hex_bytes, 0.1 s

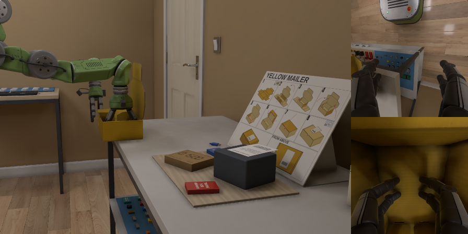R -216 325 1439, 0 100 0, -96 0 -28, 40, tips 18 -28 147, 18 28 147, -18 28 147, -18 -28 147. L -380 329 1748, 9 94 -33, -26 34 90, 126, tips 19 73 147, 18 -73 147, -18 -72 147, -18 73 146. Base. Camera 1123, 0 18 98, 100 0 0

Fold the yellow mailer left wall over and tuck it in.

800800800800800800B37800800800800800800800800800800800800800800800800800800000800800800800800800800800800800800800800800800
